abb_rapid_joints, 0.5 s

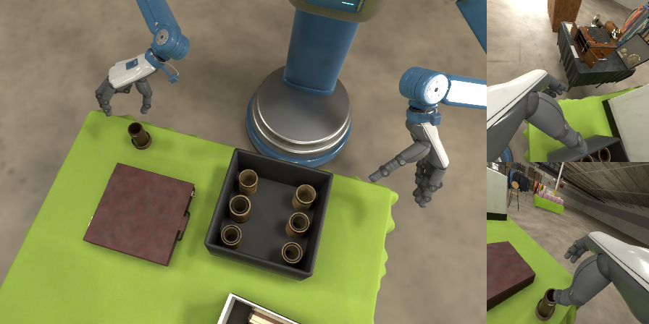R joints 0 68 -13 129 7 -92 104, 620 -561 242, 38 -15 -91, 42 -85 32, 89, tips 21 11 176, 34 122 178, 9 121 178, -14 57 93, -31 56 84. L joints 49 53 -47 132 33 -109 162, 696 297 359, 69 -30 -66, -4 -92 38, 136, tips 21 16 175, 30 -148 177, 6 -149 178, -18 -150 173, -40 -147 146. Torso joints 433. Camera 1096 -22 1298, -35 -10 -93, -28 96 0
T_ROB_R: MoveAbsJ [-0.3,67.5,-12.9,128.9,6.6,-91.5,103.8], vmax, fine, tool0;
T_ROB_R: g_MoveTo 89.4;
T_ROB_R: Set_thumb [21.3,10.9,176.4];
T_ROB_R: Set_index [33.7,121.7,178.2];
T_ROB_R: Set_middle [9.0,121.5,178.0];
T_ROB_R: Set_ring [-13.7,57.0,93.5];
T_ROB_R: Set_little [-30.6,55.8,84.1];
T_ROB_L: MoveAbsJ [48.7,53.1,-47.1,131.6,33.1,-109.5,162.0], vmax, fine, tool0;
T_ROB_L: g_MoveTo 136.3;
T_ROB_L: Set_thumb [21.3,15.5,175.3];
T_ROB_L: Set_index [29.9,-148.5,177.0];
T_ROB_L: Set_middle [5.6,-149.0,177.9];
T_ROB_L: Set_ring [-17.8,-149.9,172.6];
T_ROB_L: Set_little [-39.9,-147.1,145.8];
Set_torso [432.6];

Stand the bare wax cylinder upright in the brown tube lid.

T_ROB_R: MoveAbsJ [-1.7,68.8,-11.9,131.2,4.1,-92.1,105.8], vmax, fine, tool0;
T_ROB_R: g_MoveTo 89.7;
T_ROB_R: Set_thumb [21.5,11.3,176.3];
T_ROB_R: Set_index [33.7,121.9,178.2];
T_ROB_R: Set_middle [9.0,121.7,178.0];
T_ROB_R: Set_ring [-13.8,57.0,93.3];
T_ROB_R: Set_little [-30.5,55.8,84.1];
T_ROB_L: MoveAbsJ [48.8,53.0,-47.1,131.6,33.1,-109.6,162.0], vmax, fine, tool0;
T_ROB_L: Set_thumb [21.3,15.4,175.3];
T_ROB_L: Set_index [29.9,-148.4,177.0];
